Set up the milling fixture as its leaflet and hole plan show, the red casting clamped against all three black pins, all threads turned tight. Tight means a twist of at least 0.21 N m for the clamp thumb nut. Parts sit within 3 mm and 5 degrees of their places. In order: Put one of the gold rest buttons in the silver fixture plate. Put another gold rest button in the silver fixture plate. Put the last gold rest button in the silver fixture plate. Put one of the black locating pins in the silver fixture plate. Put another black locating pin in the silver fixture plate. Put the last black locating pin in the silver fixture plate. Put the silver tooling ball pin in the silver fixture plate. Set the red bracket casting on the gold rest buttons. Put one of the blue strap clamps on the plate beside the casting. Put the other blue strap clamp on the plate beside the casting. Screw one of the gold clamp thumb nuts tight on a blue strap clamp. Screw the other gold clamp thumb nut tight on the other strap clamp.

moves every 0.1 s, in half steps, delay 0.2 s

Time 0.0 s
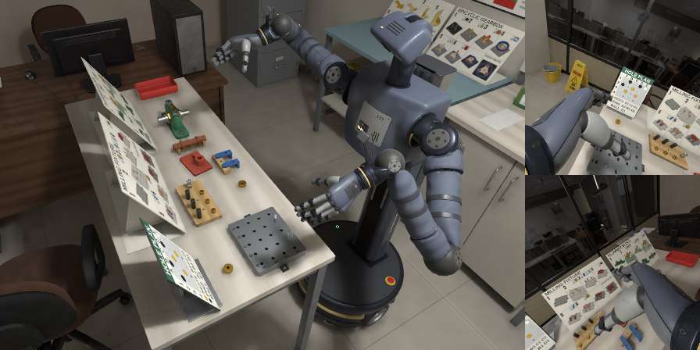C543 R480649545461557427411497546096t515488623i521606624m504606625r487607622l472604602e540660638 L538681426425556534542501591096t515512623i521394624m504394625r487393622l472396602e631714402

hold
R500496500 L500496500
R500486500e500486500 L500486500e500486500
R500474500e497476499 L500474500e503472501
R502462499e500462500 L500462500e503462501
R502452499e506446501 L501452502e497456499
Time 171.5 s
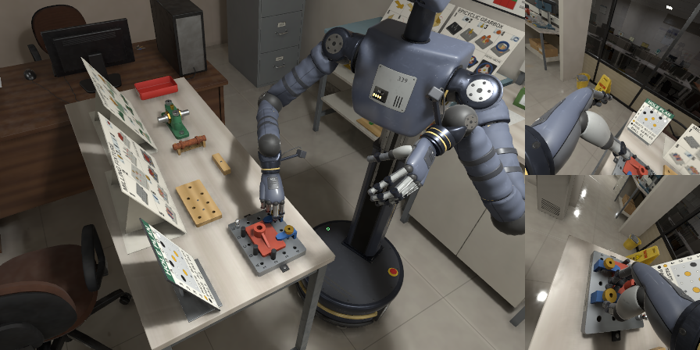C543 R521734458500600500512500401021t514528624i525563626m506564625r490540559l479540554e517696561 L569644406418556513516501599096t515512623i521394624m504394625r487393622l472396602e664677408

R500500500501572502500t506522493m499490496l500501499
R498500501501572502500t508525491i496485494m499488495r499501499
R498500501501568502500t510527490i496484494m499486494r500502499l500501499
R498500501501556502500t511527490
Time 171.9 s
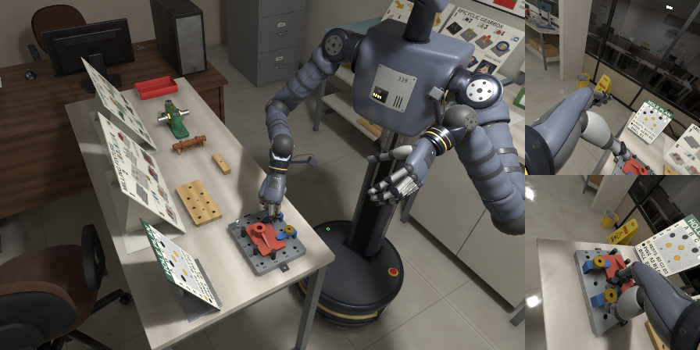C543 R521734458501600501467501406020t510528624i525562626m507564625r490541556l478541552e525703560 L569644406418556513516501599096t515512623i521394624m504394625r487393622l472396602e664677408

R498500501501544502500t513527490
R498500501501530502500
R498500501500518500500
Rt516528490
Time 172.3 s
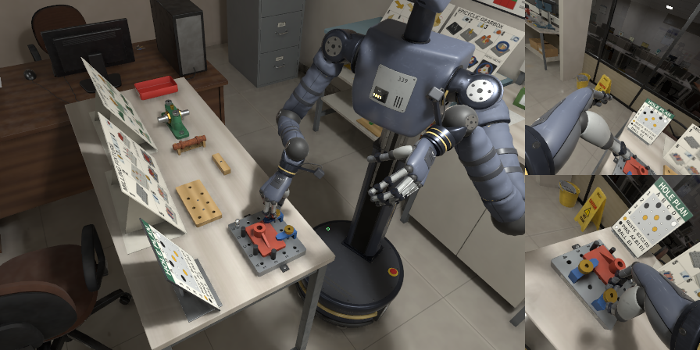C543 R521734458501600500431501428019t508529623i524561625m507564625r490543555l478542551e535709554 L569644406418556513516501599096t515512623i521394624m504394625r487393622l472396602e664677408

hold
Rt517528489i497484494
hold
Rt518528489
hold
Rt514522493i496488496m499489496
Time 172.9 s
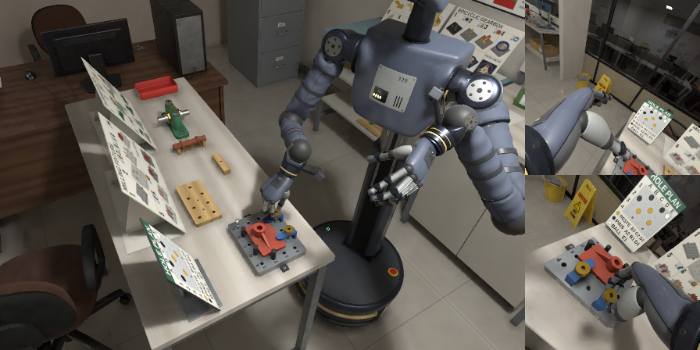C543 R521734458501600500426501433019t509529623i525561625m507564625r490543555l478542551e537710552 L569644406418556513516501599096t515512623i521394624m504394625r487393622l472396602e664677408

Rt505507499i499496499m500496499
Rt500499500i500501500m500501500
Rt500498500i500502500m500502500
R501500502t500497500i500503500m500503500
Rt501496500i500504500m500504500
Rt504489500i501515499m500511500r500498504l500498504
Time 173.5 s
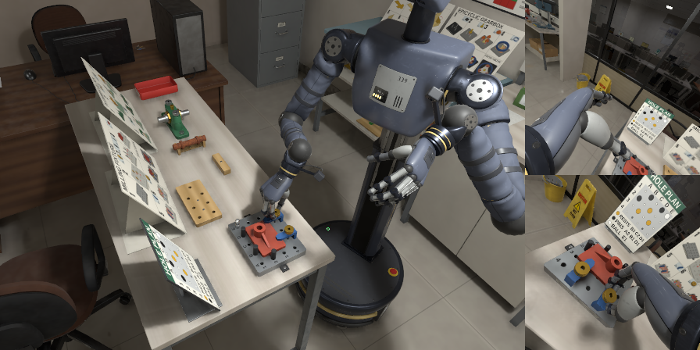C543 R521734458501600500426501433023t508526623i526563626m507565625r490543555l478542551e537710552 L569644406418556513516501599096t515512623i521394624m504394625r487393622l472396602e664677408

Rt505491501i499513500l500499503
Rt505495501i498508500r500498507l501498506
Rr500500504l501499503
R500498500r500500502l500500502
